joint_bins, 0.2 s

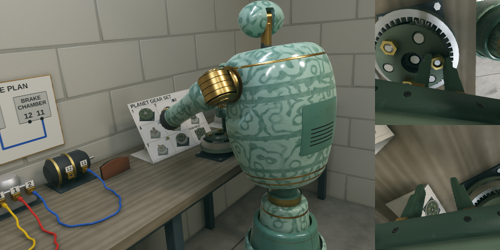R joints 87 35 -79 95 -138 117 114, 513 -165 146, 0 -1 -100, -100 7 0, 46. L joints 69 10 -75 116 120 -140 -128, 336 -14 111, 0 -2 -100, -98 18 0, 22. Torso joints 303. Base. Camera -717 870 557, 81 -52 -28, -56 -83 -9

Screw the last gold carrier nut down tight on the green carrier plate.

128 128 128 128 128 128 128 106 122 126 133 127 133 116 75 26 128 128 128 128
